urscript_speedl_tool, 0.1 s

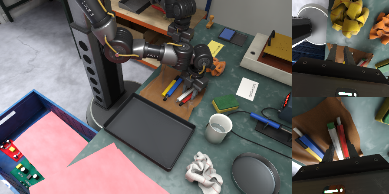R 195 725 579, -8 99 -7, 68 0 -74, 39. L 155 642 787, 0 100 0, 82 0 -57, 23. Base. Camera 741, 0 79 61, 100 0 0

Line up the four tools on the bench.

speedl(in_tool([0.000, 0.000, 0.000, 0.00, 0.00, 0.00]), a=5) # right
rq_move(164) # right
speedl(in_tool([0.000, 0.000, 0.000, 0.00, 0.00, 0.00]), a=5) # left
rq_move(201) # left
set_base([0.000, 0.000, 0.00])
